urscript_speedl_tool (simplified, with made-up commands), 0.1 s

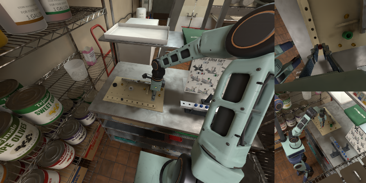R 116 577 457, -1 100 1, 23 0 97, 18. Base. Camera 678, 0 75 66, 100 0 0

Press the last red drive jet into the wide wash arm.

speedl(in_tool([-0.238, 0.012, -0.019, 0.00, 0.00, 0.00]), a=5)
rq_move(255)
set_base([0.000, 0.000, 0.00])
